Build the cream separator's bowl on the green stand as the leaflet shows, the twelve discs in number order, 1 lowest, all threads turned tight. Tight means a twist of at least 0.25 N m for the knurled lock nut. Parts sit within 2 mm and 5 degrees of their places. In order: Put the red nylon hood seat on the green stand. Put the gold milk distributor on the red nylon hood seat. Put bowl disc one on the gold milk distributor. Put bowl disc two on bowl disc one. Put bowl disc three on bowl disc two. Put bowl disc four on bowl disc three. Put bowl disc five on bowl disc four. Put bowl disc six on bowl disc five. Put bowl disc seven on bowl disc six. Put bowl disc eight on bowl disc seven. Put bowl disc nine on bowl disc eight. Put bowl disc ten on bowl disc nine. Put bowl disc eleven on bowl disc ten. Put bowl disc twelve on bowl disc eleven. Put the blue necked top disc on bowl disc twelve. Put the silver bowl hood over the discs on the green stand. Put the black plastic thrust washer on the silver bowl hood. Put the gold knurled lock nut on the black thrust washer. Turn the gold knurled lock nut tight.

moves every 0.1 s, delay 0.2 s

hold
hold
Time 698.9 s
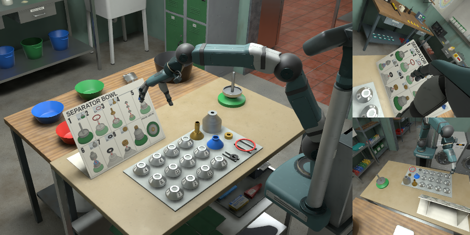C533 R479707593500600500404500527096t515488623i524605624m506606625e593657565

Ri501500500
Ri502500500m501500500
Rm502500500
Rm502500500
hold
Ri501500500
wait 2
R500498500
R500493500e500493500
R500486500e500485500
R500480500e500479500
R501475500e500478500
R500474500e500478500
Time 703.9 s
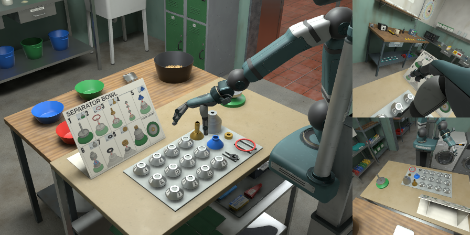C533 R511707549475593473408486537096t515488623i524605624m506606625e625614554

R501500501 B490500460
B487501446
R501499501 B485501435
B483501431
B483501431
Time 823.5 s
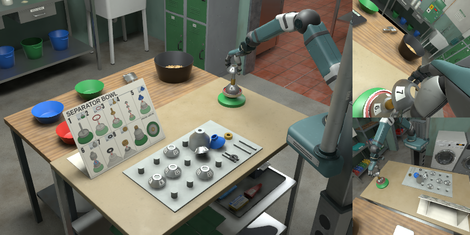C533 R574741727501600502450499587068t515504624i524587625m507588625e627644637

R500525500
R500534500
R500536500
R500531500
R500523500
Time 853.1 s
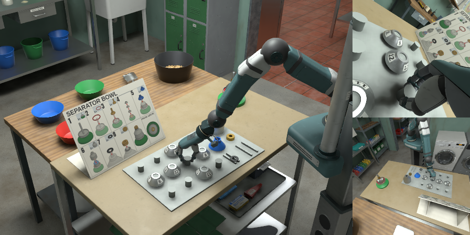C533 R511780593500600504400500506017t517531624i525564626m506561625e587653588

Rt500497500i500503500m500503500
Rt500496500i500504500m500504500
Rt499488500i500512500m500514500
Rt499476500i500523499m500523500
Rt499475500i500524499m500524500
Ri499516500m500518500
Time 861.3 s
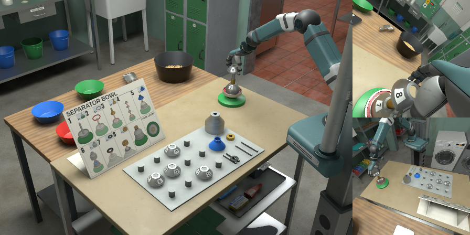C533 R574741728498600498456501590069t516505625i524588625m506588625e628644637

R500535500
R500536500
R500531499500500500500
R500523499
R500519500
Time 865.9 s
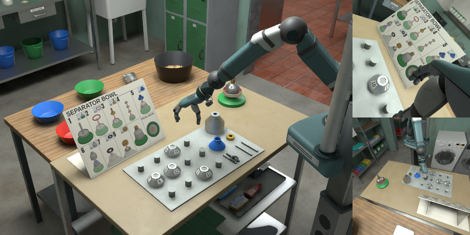C533 R510749618500600499404500529076t515501625i524592625m506592625e602638596

R473516452500491501500
R473517452500491501500
R474519453500491501500
R474521453500492501500
R475523454500492500500
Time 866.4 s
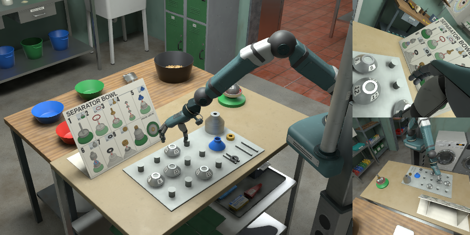C533 R494758591500600500400500509076t515501625i524592625m506592625e589650585

R476524456500493500500
R477523459500494501500
R482519467500495501500
R488514477500496501500
R494508488
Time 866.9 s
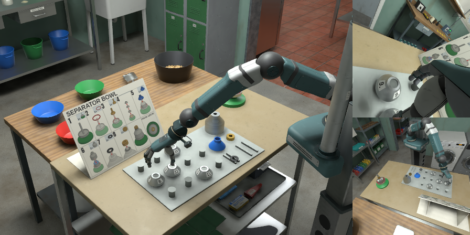C533 R481770568500600500400500496076t515501625i524592625m506592625e580667576

hold
hold
hold
hold
R500509499
R500518499
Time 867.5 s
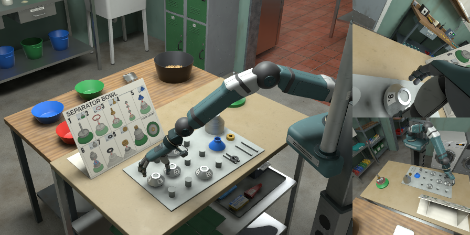C533 R478773564499600500400499493076t515501625i524592625m506592625e579669574

R500521500
R500517500
R500511500
R500505500
hold
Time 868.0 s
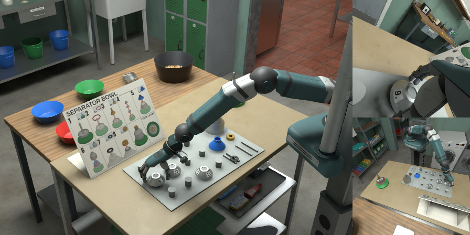C533 R478781564499600500400499493076t515501625i524592625m506592625e577675574

hold
hold
R500499500
R500498500
hold
hold
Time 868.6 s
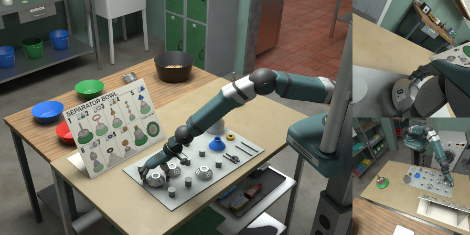C533 R478782564499600500400499493076t515501625i524592625m506592625e577676574

hold
hold
R501501500
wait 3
Rt500504500i500495500m500495501
hold
Ri500495500m500495500
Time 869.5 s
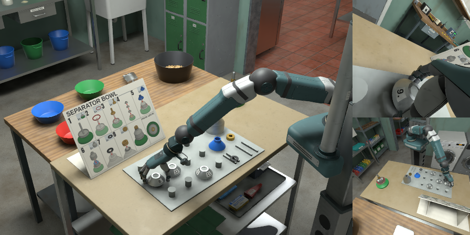C533 R478782564499600500400499493076t515501625i524592625m506592625e577676574

Rt500499500i500499500m500500499
Rt500504500i500498500m500499499
Rt500506500m500498500
Ri500498500
Ri500497500m500496500
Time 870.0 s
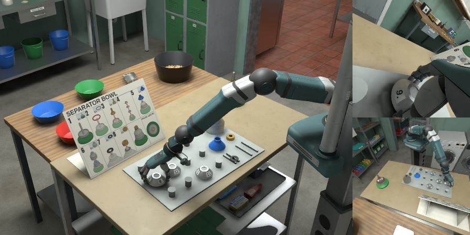C533 R478782564499600500400499493069t516504625i524588625m506589625e577676574

R500495500i500496500
R500488500
R500487500
R500492500
hold
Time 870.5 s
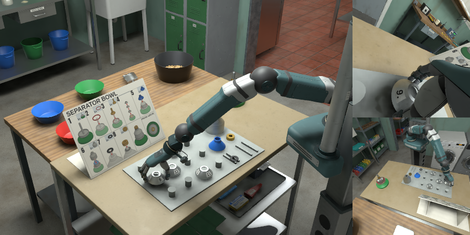C533 R478779564499600500400499493069t515504624i524587625m506588625e577674574

hold
R501488502
R504476506500501500500
R512474520500503500500
R521480535500505500500
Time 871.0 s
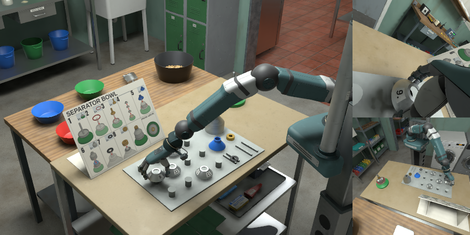C533 R478773565499600500400499494069t515504624i524587625m506588625e579669575

R525484545500507499500
R527487547500508499500
R528489548500508499500
R528490549500508499500
R528490549500508499500
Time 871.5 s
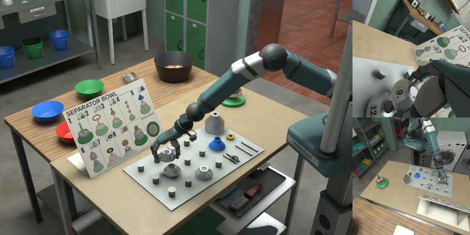C533 R490765584499600500400499505069t515504624i524587625m506588625e585656582

R527489549500509499500
R527489549500509499500
R528489549500509499500
R528489550500509499500
R528489550500510499500
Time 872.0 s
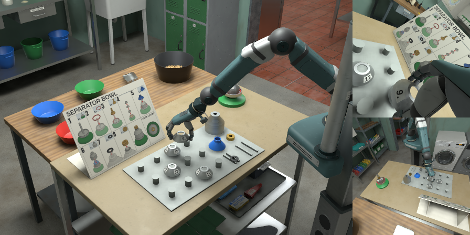C533 R505760609500600500402500521069t515504624i524587625m506588625e594645592

R528490550500510499500
R528490549500510499500
R528489549501510499500
R529489549501510499500
R529489550500510500500
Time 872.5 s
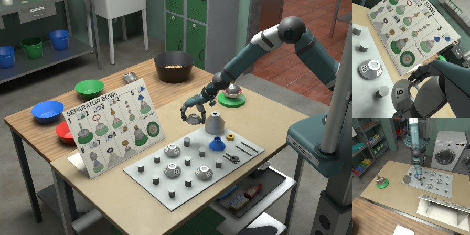C533 R521754637501600500409501540069t515504624i524587625m506588625e605638604

R528490550500511499500
R528489550500510499500
R529490550500510499500
R529490549500510500500
R529489549500510500500t501506501
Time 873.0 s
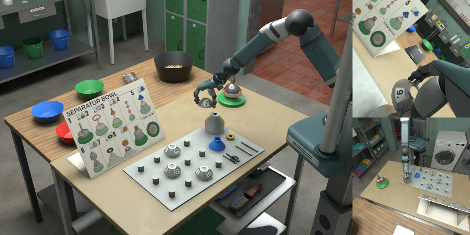C533 R536748662502600499418502557069t515504624i524587625m506588625e613635612

R529489550500510500500
R529489550500510499500
R529490549500510499500
R529489549500509500500
R529489549501509500500
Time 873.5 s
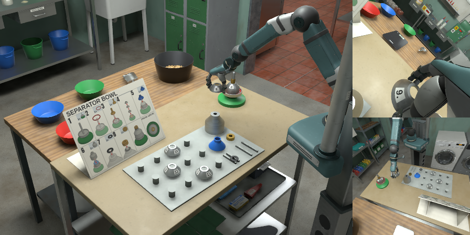C533 R551742688503600498430503572069t516504625i524587625m506588625e620635620

R529490549500509500500
R530490549500509499500
R529490549500508499500
R529494547500508500500
R527500544500508500500
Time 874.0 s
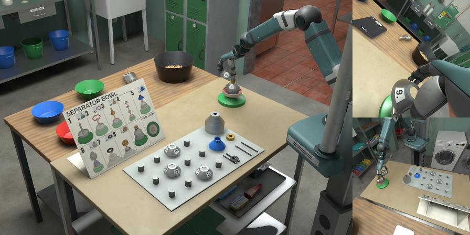C533 R564737711503600498442504581069t516504625i524587625m506588625e625637627

R519510531500505500500
R510516517501502500500
R504512506
R502504501
hold
